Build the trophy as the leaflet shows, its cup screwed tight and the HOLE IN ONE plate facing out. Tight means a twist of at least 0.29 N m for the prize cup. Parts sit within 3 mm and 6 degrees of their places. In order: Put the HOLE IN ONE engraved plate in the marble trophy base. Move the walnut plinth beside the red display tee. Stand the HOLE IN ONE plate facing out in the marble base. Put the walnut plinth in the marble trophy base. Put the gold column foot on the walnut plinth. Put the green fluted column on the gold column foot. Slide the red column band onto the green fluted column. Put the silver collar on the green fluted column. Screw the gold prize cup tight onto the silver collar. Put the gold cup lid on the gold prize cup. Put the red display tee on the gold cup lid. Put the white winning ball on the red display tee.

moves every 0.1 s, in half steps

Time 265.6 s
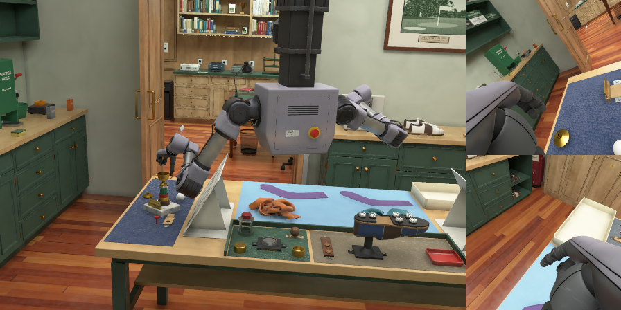C516 R672634863467588534594530514063t515493624i525599626m505544574r489540566l473538559e685621771 L426679804487597521552524418088t515504625i525401625m505401625r489460566l473463559e460661697

L478500426t501504499
L456502439499498498500
L435500464499498498500
L425498491
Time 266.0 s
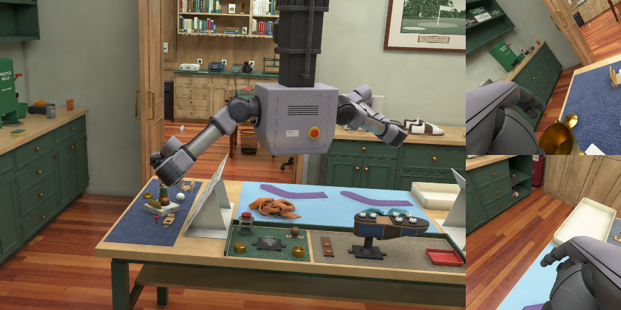C516 R672634863467588534594530514063t515493624i525599626m505544574r489540566l473538559e685621771 L418680792487597520554524419092t517508624i525401625m505401625r489460566l473463559e442640680

L427500519500498500500t498500500
L437500541500496500500
L463500562t497498501
L490500573499498503500t498496501
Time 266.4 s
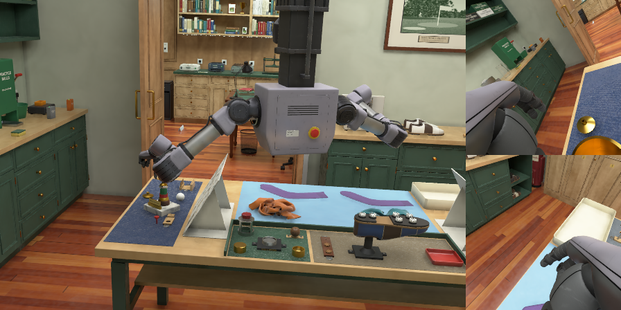C516 R672634863467588534594530514063t515493624i525599626m505544574r489540566l473538559e685621771 L405680799487597520556524420095t515511623i525401625m505401625r489460566l473463559e442644689

L519500573499498503500t499495501
L545500563501496502500t500494501
L564500538t501495501
L574500512500496500500t502496501
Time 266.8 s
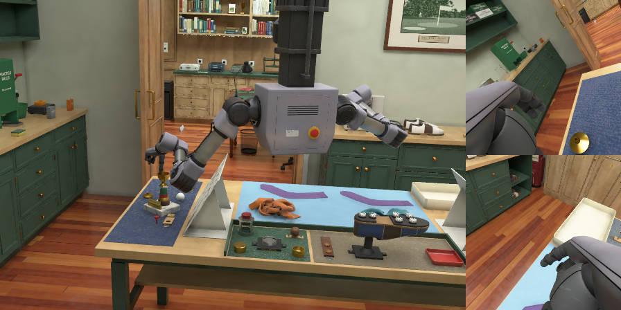C516 R672634863467588534594530514063t515493624i525599626m505544574r489540566l473538559e685621771 L413679811486597520557524421089t513505624i525401625m505401625r489460566l473463559e457659707

L570502480
L559502457500496500500t503500500
L538502436500496500500
L512502426t502503500
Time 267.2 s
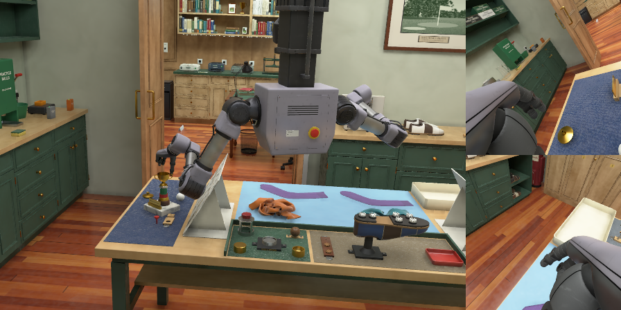C516 R672634863467588534594530514063t515493624i525599626m505544574r489540566l473538559e685621771 L425680804485597519559524423085t515501625i525401625m505401625r489460566l473463559e463663699

L479502428500498500500t501505499
L455500437t500506499
L438500463499498498500t499505499
L429498485499496498500t498505499
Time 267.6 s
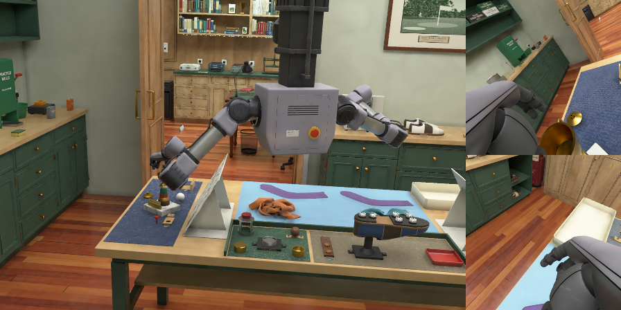C516 R672634863467588534594530514063t515493624i525599626m505544574r489540566l473538559e685621771 L418680791485597519560524424089t517505625i525401625m505401625r489460566l473463559e446644681

L443498500
L465500505500498500500t498501500
L499500498t498498500
L526498490
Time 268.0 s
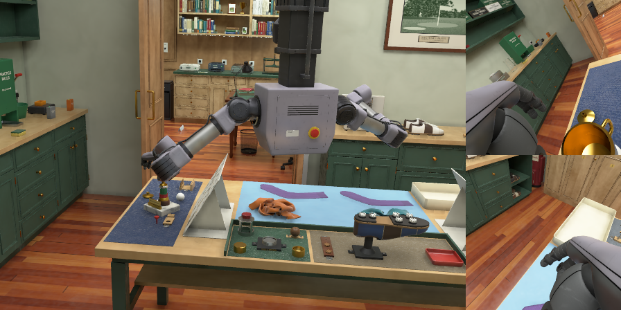C516 R672634863467588534594530514063t515493624i525599626m505544574r489540566l473538559e685621771 L410680791485597519562524425094t515510624i525401625m505401625r489460566l473463559e440638682

L541498488t499496500
L546500494t500498500
L546502505
L542502514497500499500
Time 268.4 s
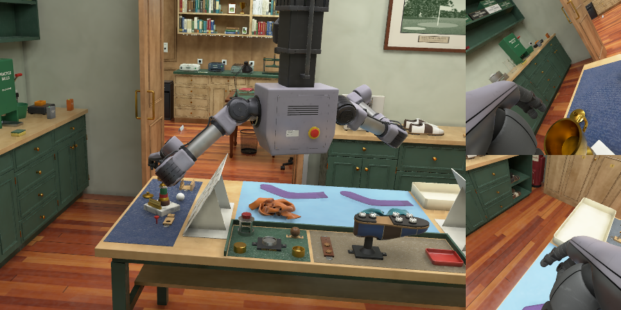C516 R672634863467588534594530514063t515493624i525599626m505544574r489540566l473538559e685621771 L419680790485597519562524425090t515506624i525401625m505401625r489460566l473463559e446644680

L527504514487500491500
L507508510476500482500
L494508507475500479500
L495508504478500482500
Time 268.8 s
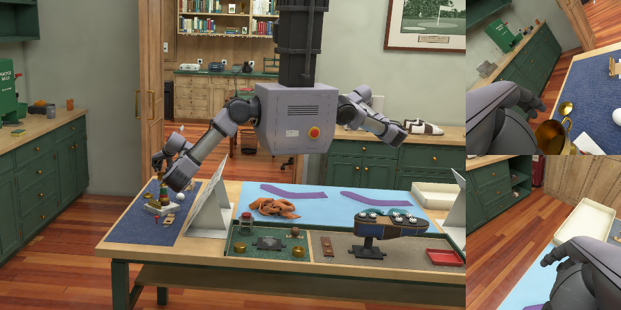C516 R672634863467588534594530514063t515493624i525599626m505544574r489540566l473538559e685621771 L422681792495600506563508423090t515506624i525401625m505401625r489460566l473463559e450651690

L501506502486500489500
hold
hold
hold
